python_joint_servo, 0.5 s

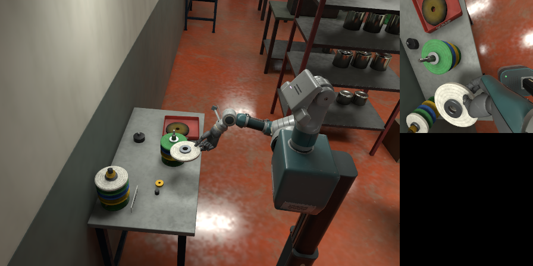R joints -32 45 33 117 67 -67 136, 417 -383 235, 78 53 -33, -14 -35 -92, 8, tips 20 56 115, 22 81 127, 3 76 126, -10 40 66, -22 39 60. Torso joints 856. Base. Camera 315 764 1246, 6 -78 -63, -99 -13 6
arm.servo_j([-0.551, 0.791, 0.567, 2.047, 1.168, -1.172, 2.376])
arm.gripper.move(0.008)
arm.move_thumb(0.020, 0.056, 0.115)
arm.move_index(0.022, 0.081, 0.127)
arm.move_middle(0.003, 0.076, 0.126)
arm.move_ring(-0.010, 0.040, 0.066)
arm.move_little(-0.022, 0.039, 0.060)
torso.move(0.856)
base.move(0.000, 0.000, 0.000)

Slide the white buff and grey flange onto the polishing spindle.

arm.servo_j([-0.370, 0.958, 0.558, 1.687, 1.366, -1.214, 2.162])
arm.gripper.move(0.000)
arm.move_thumb(0.023, 0.079, 0.095)
arm.move_index(0.022, 0.067, 0.126)
arm.move_middle(0.004, 0.063, 0.123)
arm.move_little(-0.021, 0.039, 0.060)
